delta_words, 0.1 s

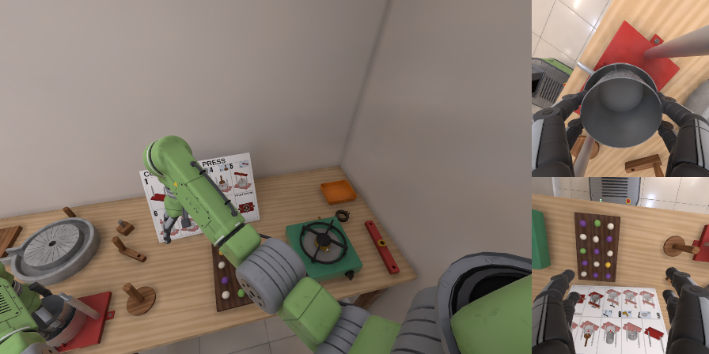R -201 553 373, 0 100 0, -94 0 -34, 126, tips 18 -72 147, 18 72 146, -18 73 147, -18 -72 147. L -621 744 202, -1 100 -1, -74 0 67, 88, tips 19 53 148, 18 -51 147, -18 -50 147, -18 52 147. Base. Camera 843, 0 69 72, 100 0 0

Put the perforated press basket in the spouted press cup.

R right 0 tipaway 0t500500501i500500500m500500500r500500500 L right 1 down 1 tipaway 0 close 2t500501500i500499500m500500501r500501500 B500500500
